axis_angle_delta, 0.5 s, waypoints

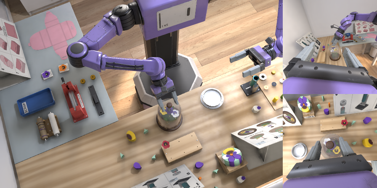R 508 -181 995, 61 9 -78, 15 -99 0, 60. L 501 137 1140, 6 -100 -7, -94 -4 -34, 94. Base. Camera 1009 -376 2332, -41 6 -91, 32 94 -8

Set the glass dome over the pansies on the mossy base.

right position: -4.9 -0.7 6.8; rotation: -0.60 0.71 -0.36 0.1
left position: -0.1 0.0 0.0
base: 0.0 0.0 0.0
